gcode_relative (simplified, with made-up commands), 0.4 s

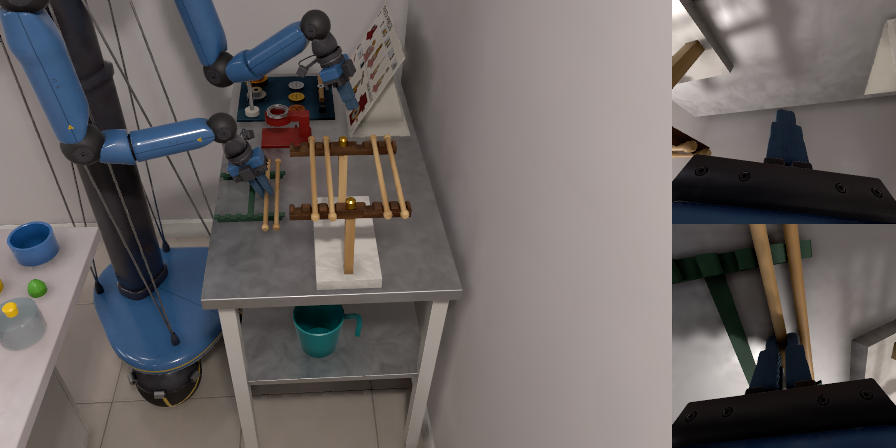R 395 70 23, 36 21 -91, 78 46 42, 11. L 541 290 216, 45 5 -89, -10 100 0, 0. Base. Camera 1102 -927 989, -33 67 -67, 89 45 1

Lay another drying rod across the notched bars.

T1 G91 G1 X1.2 Y-15.2 Z31.1 A0.0 B0.0 C0.0 S0.0
